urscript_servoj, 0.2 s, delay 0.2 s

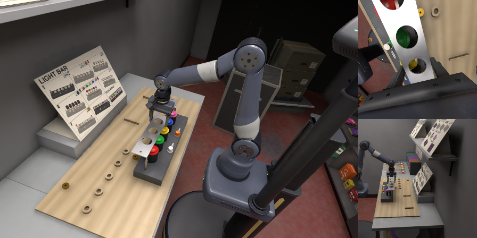R joints 4 24 95 0 61 -94, 459 -29 164, 0 0 -100, 100 -1 0, 68. Torso joints 538. Base. Camera 266 674 795, 11 -77 -63, -95 -28 17
servoj([0.0735, 0.4227, 1.6586, -0.0023, 1.0627, -1.6375])
rq_move(98)
set_torso([0.538])
set_base([0.000, 0.000, 0.0000])

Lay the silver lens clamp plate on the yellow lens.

servoj([0.0688, 0.4252, 1.6699, -0.0019, 1.0502, -1.6412])
rq_move(133)
set_base([0.000, 0.000, 0.0001])
